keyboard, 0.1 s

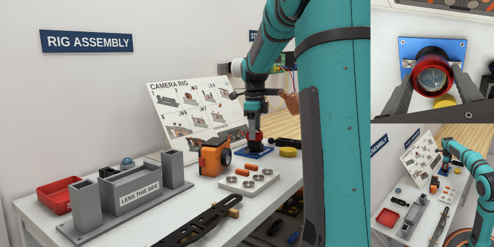R 232 255 957, 0 100 1, 46 -1 89, 58. Camera 323, -1 21 98, 100 5 0

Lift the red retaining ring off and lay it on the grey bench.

> q7 x38
